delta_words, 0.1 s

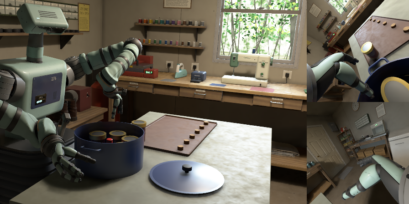R -158 364 779, 93 34 -16, -17 0 -98, 81, tips 13 -10 103, 20 86 105, 5 88 105. L -148 393 1426, 0 100 -1, -22 -1 -97, 81, tips 13 10 103, 19 -86 105, 6 -89 105. Base. Camera 571, 1 23 97, 100 -5 0

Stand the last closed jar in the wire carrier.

R left 1 tipaway 0t500499500i500502500m500500500 L right 39 down 10 away 47 tipaway 1 ccw 9t500501500i500499499 B500500500
